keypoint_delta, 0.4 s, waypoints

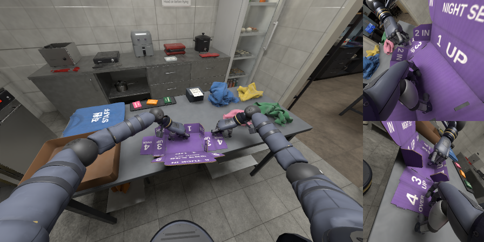R 231 572 457, -7 100 1, -99 -7 9, 29, tips 16 16 107, 16 78 107, 6 44 74, -10 40 66, -21 39 60. L -16 579 438, 0 100 3, -100 0 -6, 30, tips 16 -16 107, 16 -78 108, 6 -44 74, -10 -40 66, -21 -39 59. Base. Camera 1418, 0 69 72, 100 0 0

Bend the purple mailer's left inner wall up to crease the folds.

R487511503504501498496500499t499499500i500500500m500500499r499500500l500500500 L495531501485499493510500494t503509499i498489504m500500499l500500500 B500500500
